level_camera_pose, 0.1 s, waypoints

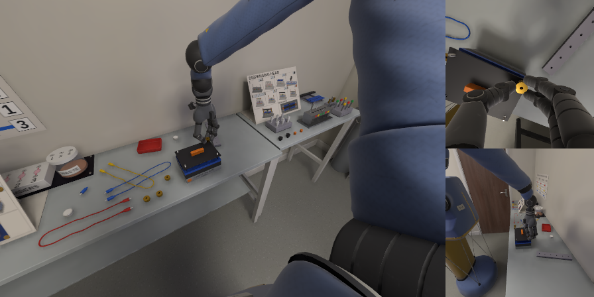R -77 472 606, 0 100 0, 63 0 78, 13, tips 0 -18 177, 15 16 177, -15 18 178. Base. Camera 592, 0 66 75, 100 0 0
R481618402500600500563500578013t500500500i500500500m500500500 B500500500

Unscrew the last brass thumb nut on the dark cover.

R481618401500600500519500598001t500505498i500497500m500496499
